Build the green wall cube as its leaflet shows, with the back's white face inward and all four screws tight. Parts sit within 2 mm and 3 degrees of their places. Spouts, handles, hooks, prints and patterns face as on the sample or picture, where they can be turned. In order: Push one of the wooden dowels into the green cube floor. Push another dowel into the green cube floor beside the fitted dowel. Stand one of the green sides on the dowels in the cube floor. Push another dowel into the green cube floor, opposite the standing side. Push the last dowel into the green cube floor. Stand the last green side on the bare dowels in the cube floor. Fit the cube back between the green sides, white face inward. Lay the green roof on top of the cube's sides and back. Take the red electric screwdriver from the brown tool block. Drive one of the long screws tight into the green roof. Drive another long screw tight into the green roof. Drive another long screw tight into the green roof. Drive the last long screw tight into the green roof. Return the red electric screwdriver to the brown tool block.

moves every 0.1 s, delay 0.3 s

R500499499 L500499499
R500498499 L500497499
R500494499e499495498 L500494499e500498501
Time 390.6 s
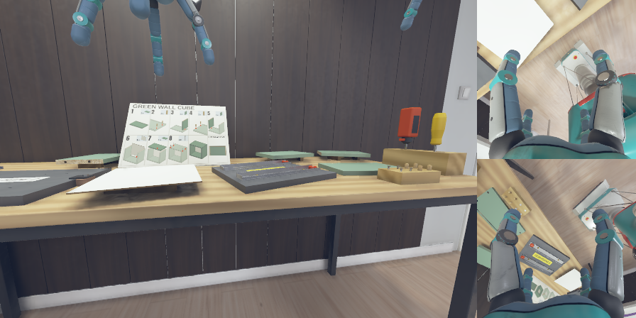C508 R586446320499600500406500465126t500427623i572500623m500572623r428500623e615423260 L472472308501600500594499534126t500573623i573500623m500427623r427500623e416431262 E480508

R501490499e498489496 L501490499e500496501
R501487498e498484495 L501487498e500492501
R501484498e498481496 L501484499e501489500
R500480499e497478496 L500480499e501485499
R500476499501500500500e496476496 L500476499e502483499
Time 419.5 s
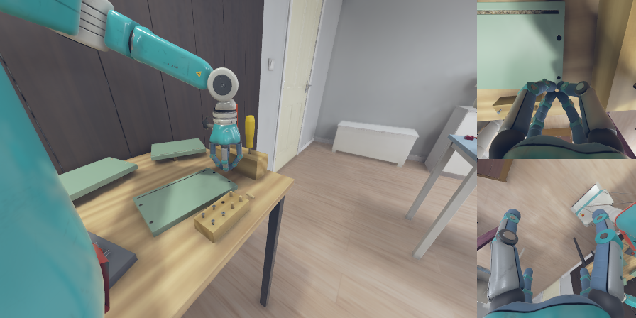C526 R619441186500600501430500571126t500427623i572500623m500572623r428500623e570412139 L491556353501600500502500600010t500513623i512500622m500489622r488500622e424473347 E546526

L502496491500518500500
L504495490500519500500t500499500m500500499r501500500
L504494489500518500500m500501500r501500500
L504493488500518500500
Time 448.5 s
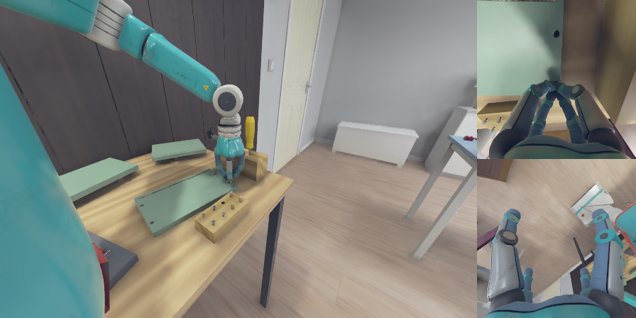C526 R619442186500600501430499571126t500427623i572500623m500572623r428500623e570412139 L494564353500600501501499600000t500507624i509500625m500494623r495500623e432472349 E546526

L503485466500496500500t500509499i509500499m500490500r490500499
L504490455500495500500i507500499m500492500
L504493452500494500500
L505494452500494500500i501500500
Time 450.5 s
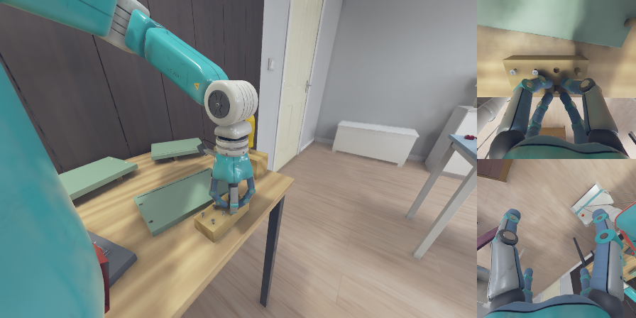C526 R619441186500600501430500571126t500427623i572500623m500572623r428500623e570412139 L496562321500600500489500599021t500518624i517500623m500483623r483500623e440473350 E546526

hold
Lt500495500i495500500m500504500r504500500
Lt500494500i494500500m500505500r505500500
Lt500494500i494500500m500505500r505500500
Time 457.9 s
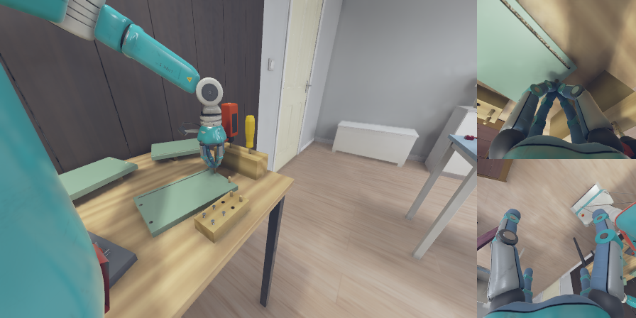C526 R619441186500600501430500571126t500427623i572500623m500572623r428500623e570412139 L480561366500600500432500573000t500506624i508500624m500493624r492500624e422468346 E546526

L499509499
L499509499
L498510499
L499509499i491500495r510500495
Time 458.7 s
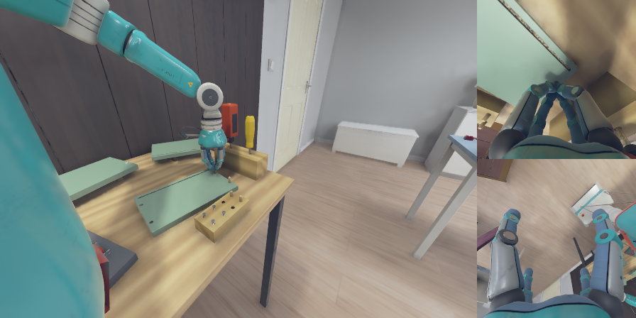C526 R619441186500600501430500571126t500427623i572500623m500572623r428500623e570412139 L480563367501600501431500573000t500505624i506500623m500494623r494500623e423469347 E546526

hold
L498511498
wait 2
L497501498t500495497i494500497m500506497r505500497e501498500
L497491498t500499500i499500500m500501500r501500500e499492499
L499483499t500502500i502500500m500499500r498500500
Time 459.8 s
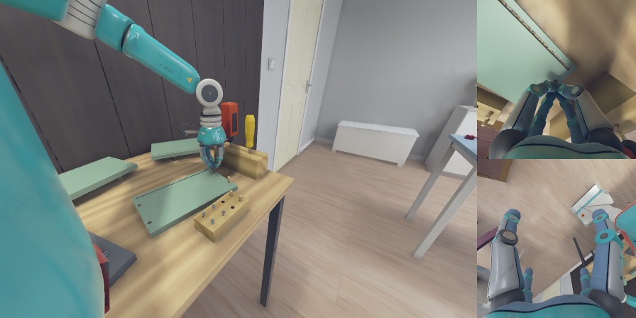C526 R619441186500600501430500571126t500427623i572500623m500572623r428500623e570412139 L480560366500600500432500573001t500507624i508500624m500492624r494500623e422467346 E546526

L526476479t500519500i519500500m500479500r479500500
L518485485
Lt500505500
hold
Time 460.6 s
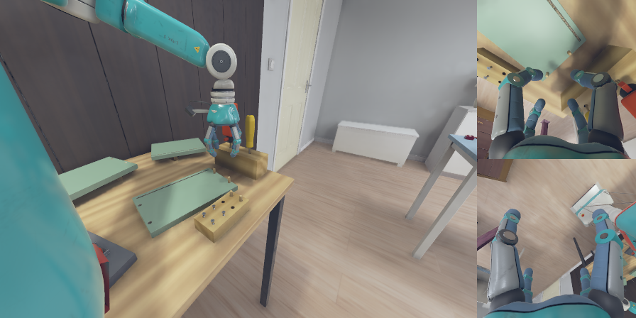C526 R619441186500600501430500571126t500427623i572500623m500572623r428500623e570412139 L489545358500600500432500573060t500537623i536500623m500464623r464500623e424462346 E546526

R499499500 L498499499 B500499545
R499499501 B500500556
B500501559
B501502553
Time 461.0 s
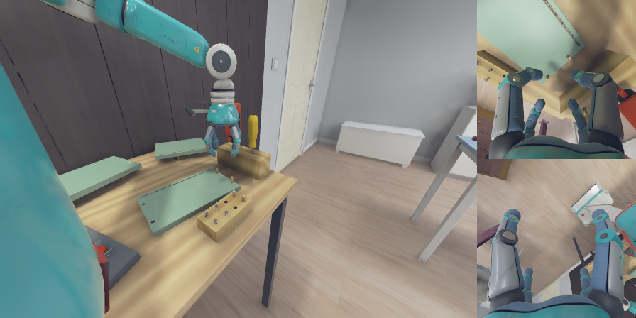C526 R619441187500600501430500571126t500427623i572500623m500572623r428500623e570412139 L489545359500600500432500573060t500537623i536500623m500463623r464500623e424462346 E546526

B501504539
B500505521
R500499499 B493506507
R499498497 L500498499 B479507501
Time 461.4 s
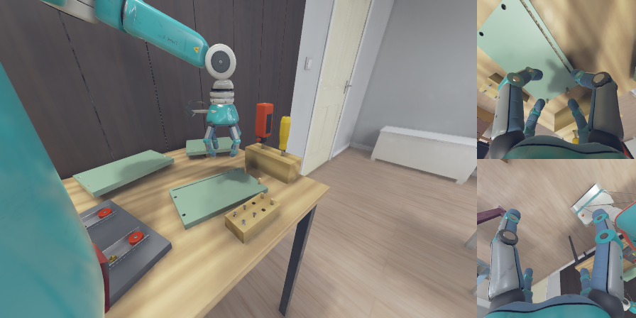C526 R619441187500600501430500571126t500427623i572500623m500572623r428500623e570412140 L489545359500600500432500573060t500537623i536500623m500463623r464500623e424462346 E546526

B464506503
B456504514
B457503517
B466503517
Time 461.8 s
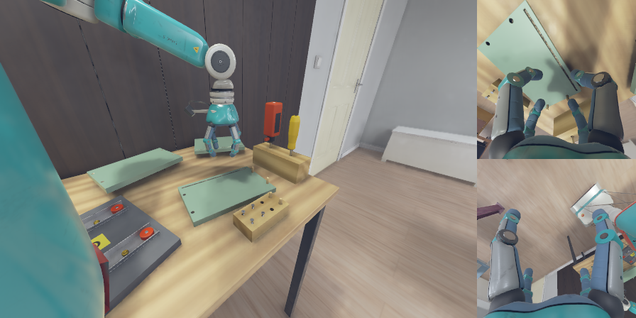C526 R619441187500600500430500571126t500427623i572500623m500572623r428500623e569411138 L489545358500600500432500573061t500537623i536500623m500463623r464500623e423461345 E546526

B481503517
hold
hold
R501500501
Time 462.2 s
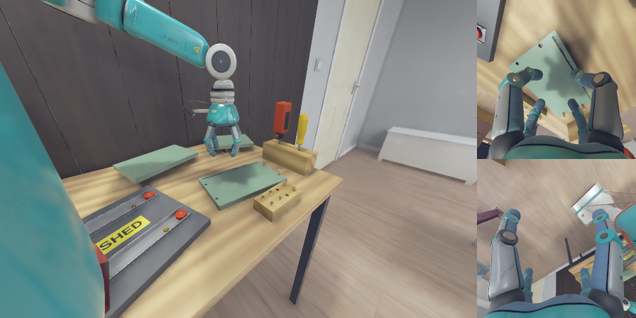C526 R619441186500600501430500571126t500427623i572500623m500572623r428500623e570412140 L489545359500600500432500573061t500537623i536500623m500463623r464500623e424462347 E546526

hold
hold
hold
hold
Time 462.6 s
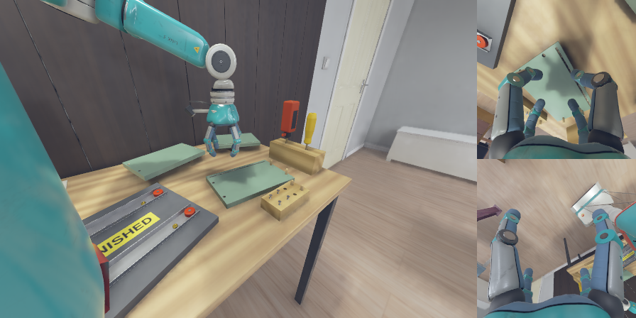C526 R619441187500600500430500571126t500427623i572500623m500572623r428500623e569412139 L489545358500600500432500573061t500537623i536500623m500463623r464500623e423461346 E546526

hold
hold
L497498504500508498500 B500500500
L496498510501515495500
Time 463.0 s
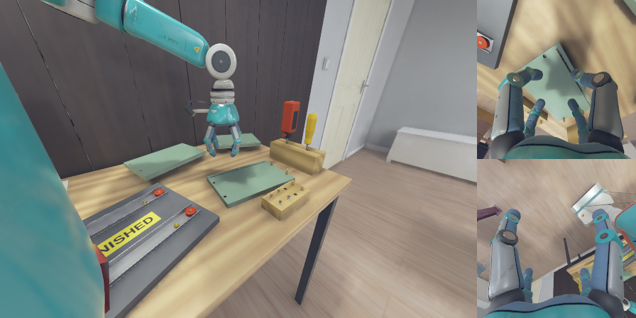C526 R619441187500600501430500571126t500427623i572500623m500572623r428500623e570412139 L489545359500600500432500573061t500537623i536500623m500463623r464500623e424462346 E546526

L495497512501518494500
L495497511501518494500
L495497511501518494500
L495497512501518494500
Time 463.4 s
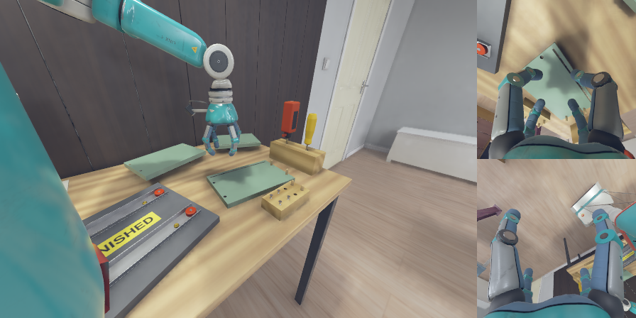C526 R619441187500600501430500571126t500427623i572500623m500572623r428500623e570412139 L488545361503600500440502580061t500537623i536500623m500463623r464500623e422461346 E546526

L495497512502518494500
L495498512503518494500
L495498512503518494500
L495499512503518494500
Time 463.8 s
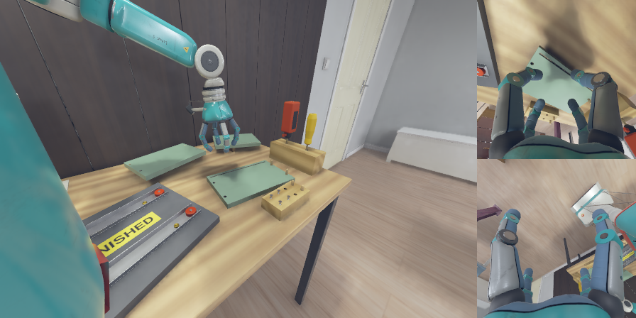C526 R619441187500600501430500571126t500427623i572500623m500572623r428500623e570412139 L487544366512599500464505593061t500537623i536500623m500463623r464500623e417461344 E546526

L495499512504518494500
L495498512504518494500
L495499512505518494500
L495499512506518493500
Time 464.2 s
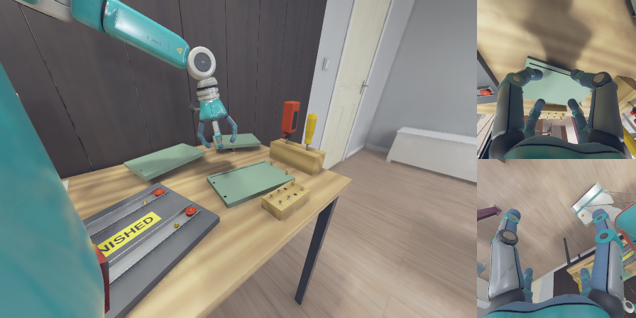C526 R619441187500600501430500571126t500427623i572500623m500572623r428500623e570412139 L485544371521598500490503599061t500537623i536500623m500463623r464500623e414462343 E546526

L495499513506517493500
L494500513506517494500
L495500513507517494500
L495500513508516494500
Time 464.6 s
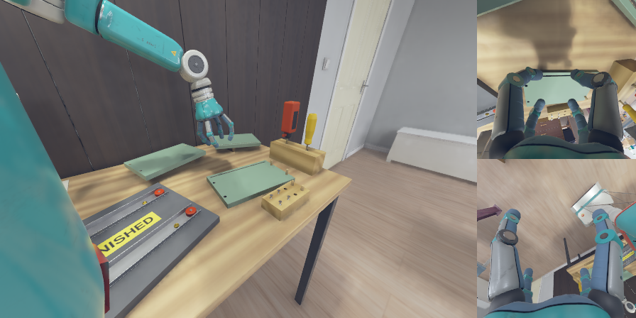C526 R619441187500600501430500571126t500427623i572500623m500572623r428500623e570412139 L483543377530595500516495599061t500537623i536500623m500463623r464500623e411463341 E546526

L494500513508516494500
L494500513509516494500
L494501513509516494500
L495502514509516494500
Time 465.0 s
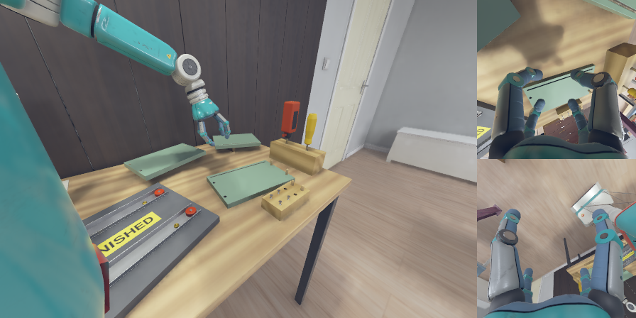C526 R619441187500600501430500571126t500427623i572500623m500572623r428500623e570412139 L481544382538592501539483591061t500537623i536500623m500463623r464500623e409464341 E546526

L495502514510516494500
L495502514512515494500
L494502514513514495500
L494503514513514496500
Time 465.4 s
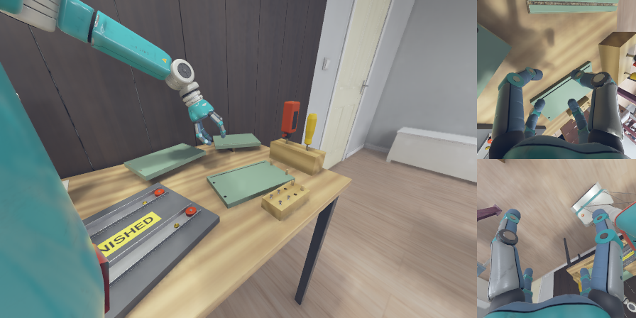C526 R619441187500600501430500571126t500427623i572500623m500572623r428500623e570412139 L479545388547588503556468576061t500537623i536500623m500463623r464500623e408466340 E546526

L494503514513514496500
L494503515514513496500
L494503515514512497500
L495504514515512497500
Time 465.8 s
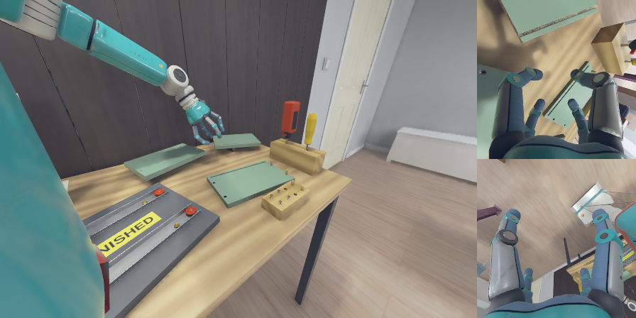C526 R619441187500600501430500571126t500427623i572500623m500572623r428500623e570412139 L477546395555583508567451555061t500537623i536500623m500463623r464500623e406469340 E546526

L495504515515512498500
L494505515516511499500
L494505515516511499500
L494505515516510500500
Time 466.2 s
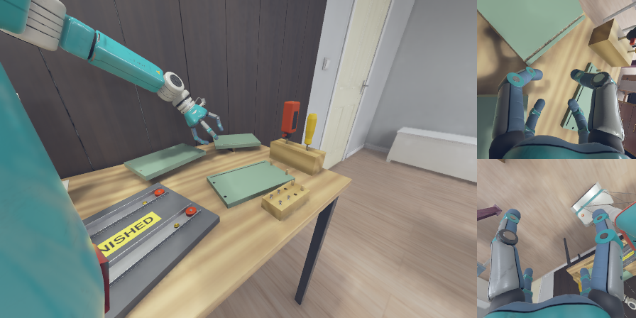C526 R619441187500600501430500571126t500427623i572500623m500572623r428500623e570412139 L475548401561578514572438531061t500537623i536500623m500463623r464500623e406474340 E546526

L494506515517509501500
L495506515517509502500e502509500
L495506515517508503500
L495506516517507504500
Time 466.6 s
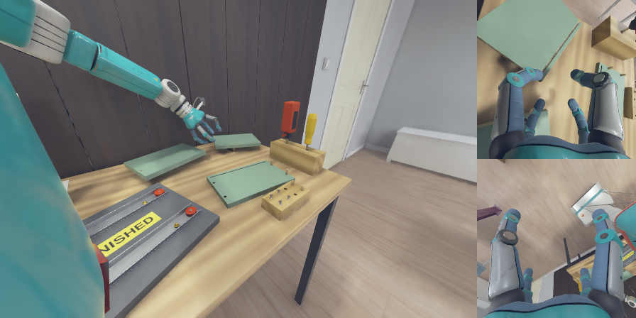C526 R619441187500600501430500571126t500427623i572500623m500572623r428500623e570412139 L473550408564573522575434504061t500537623i536500623m500463623r464500623e406479340 E546526

L494508515517507505500
L495507514516507505500
L496504509511504504500
hold
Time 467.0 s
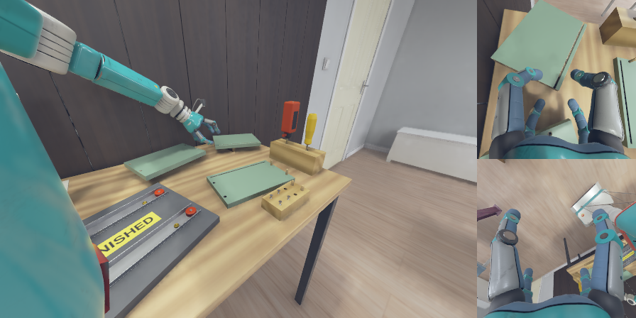C526 R619441187500600501430500571126t500427623i572500623m500572623r428500623e570412139 L470553415564569532576439479061t500537623i536500623m500463623r464500623e406484340 E546526

hold
hold
hold
hold
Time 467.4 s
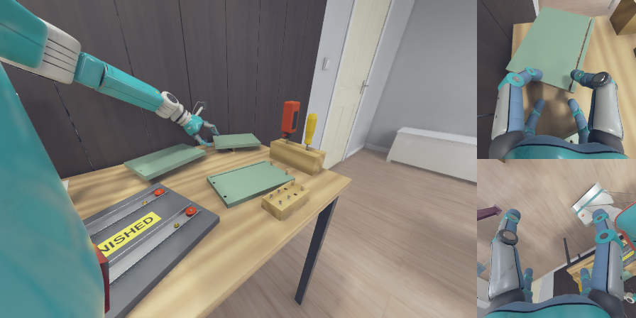C526 R619441187500600501430500571126t500427623i572500623m500572623r428500623e570412139 L469556420563567539578448465061t500537623i536500623m500463623r464500623e407488340 E546526

L501498499
hold
hold
hold
L501508501
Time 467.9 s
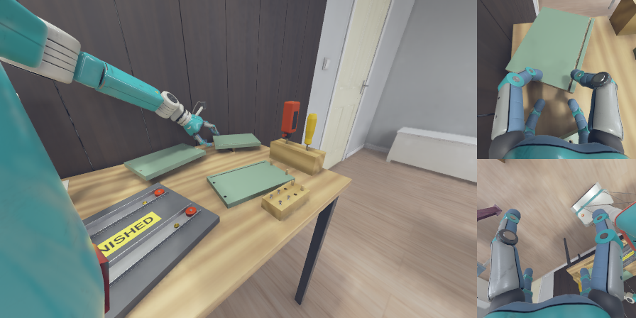C526 R619441187500600501430500571126t500427623i572500623m500572623r428500623e570412139 L469556419563567539578448465061t500537623i536500623m500463623r464500623e407487340 E546526

L503517503
L506521505500499499500
L509517507
L512509508
L514502508
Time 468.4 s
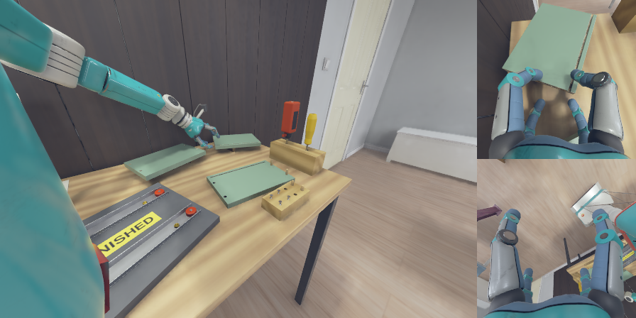C526 R619441187500600501430500571126t500427623i572500623m500572623r428500623e570412139 L469558420563567539578448465061t500537623i536500623m500463623r464500623e409491340 E546526

L515499509
L514498509
L509498505
hold
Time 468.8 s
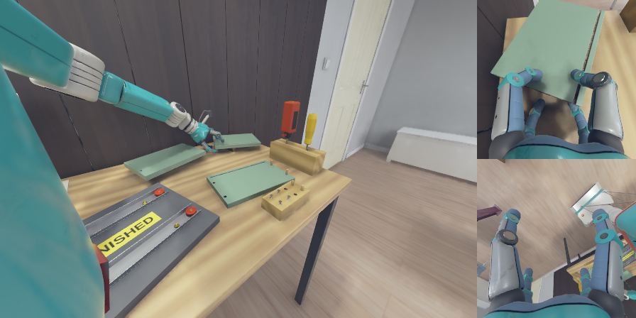C526 R619441187500600501430500571126t500427623i572500623m500572623r428500623e570412139 L474564424563567540578447466061t500537623i536500623m500463623r464500623e416497342 E546526

hold
L502498502500499500500
L505498503500498500500
L506498503500497500500
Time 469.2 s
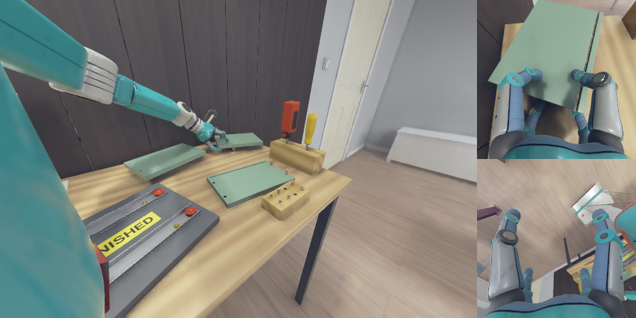C526 R619441187500600501430500571126t500427623i572500623m500572623r428500623e570412139 L478565426563567540578447466061t500537623i536500623m500463623r463500623e421498343 E546526

L505499503
L503499501500499500500
hold
L500498500
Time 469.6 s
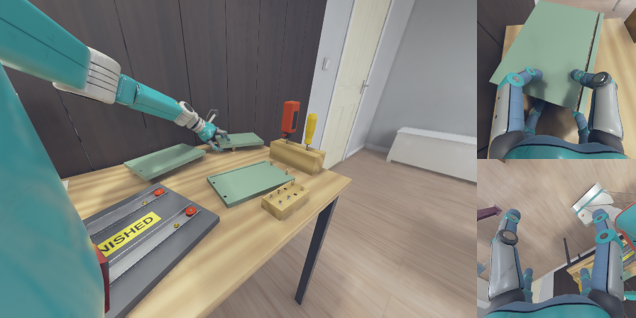C526 R619441187500600501430500571126t500427623i572500623m500572623r428500623e570412139 L480564427562567542579447468061t500537623i536500623m500463623r463500623e422498343 E546526

hold
L500499500500500499500t500495500i495500500m500504500
L499500500503502495500m500505500
L499500499506504490500t500499500i499500500m500501500r501500500
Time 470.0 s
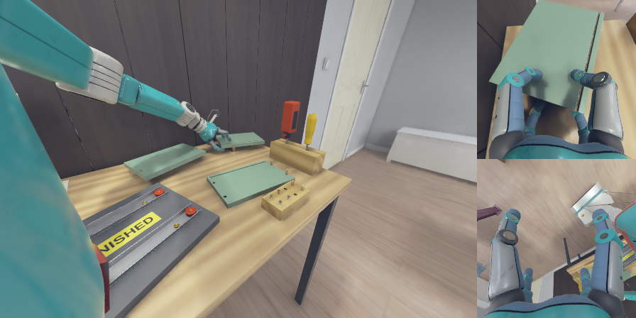C526 R619441187500600501430500571126t500427623i572500623m500572623r428500623e570412139 L481564427561567542579447468061t500537623i536500623m500463623r463500623e423498344 E546526

L498501499507505488500t500491497i487500496m500513497r515500497
L498500500508505488500t500482494i474500490m500525491r528500491
L500500501506504491500t500500501i501500500m500500501r501500500
L501499501503502495500t500507502r493500502
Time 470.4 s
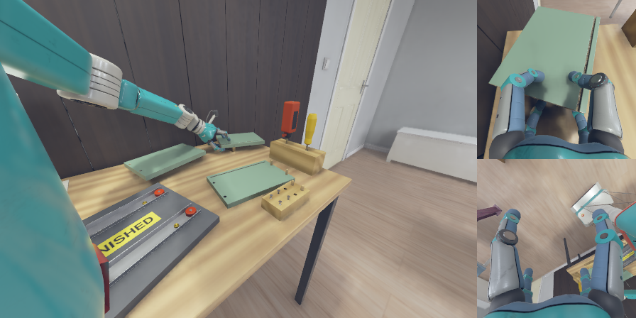C526 R619441187500600501430500571126t500427623i572500623m500572623r428500623e570412139 L481565428567560543574443464053t500533623i533500623m500466623r463500623e423503342 E546526

L502498501501501498500i512500503m500489503r490500503
L501498500i506500502m500494501
Li502500501m500498500r498500501
hold
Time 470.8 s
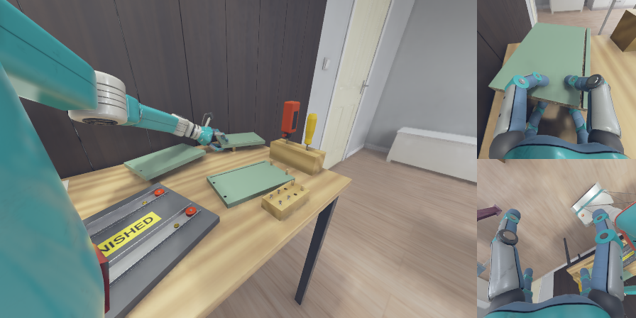C526 R619441187500600501430500571126t500427623i572500623m500572623r428500623e570412139 L481565428576547544564438455042t500528622i527500622m500473623r472500622e426510340 E546526

Lt500497501i495500500m500505500r504500500
Lt500496501i494500500m500506500r506500500
Lt500495500i494500500
Lt500494500i494500500m500506500r506500500
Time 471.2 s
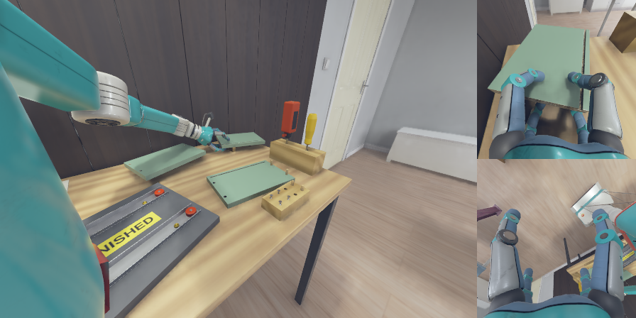C526 R619441187500600501430500571126t500427623i572500623m500572623r428500623e570412139 L481565428577547543564437455051t500532623i533500624m500467623r467500623e427510340 E546526

Lt500494500i494500500m500506500r506500500
Lt500494500i494500500m500506500r506500500
Lt500494500i494500500m500506500r506500500
Lt500494500i494500500m500501500r500500499
